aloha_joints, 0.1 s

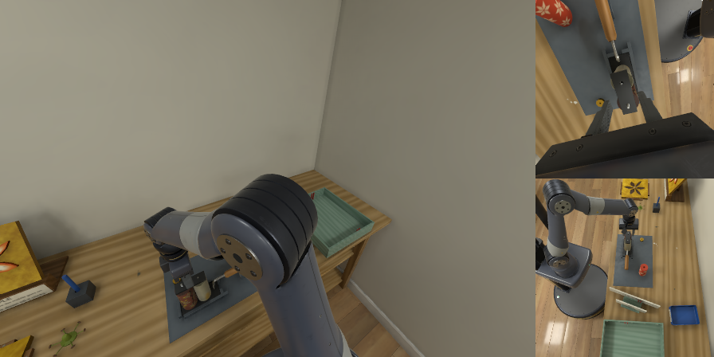R joints -44 28 87 0 64 -65, 374 305 977, 0 0 -100, -95 -32 0, 48. Torso joints 483. Base. Camera 27 134 1529, 82 -20 -55, -23 -97 0
[-0.767, 0.494, 1.523, 0.003, 1.121, -1.128, 0.44, 0.483, 0.000, 0.000, 0.000]

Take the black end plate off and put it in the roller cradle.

[-0.769, 0.491, 1.527, -0.003, 1.123, -1.084, 0.44, 0.483, 0.000, 0.000, 0.000]
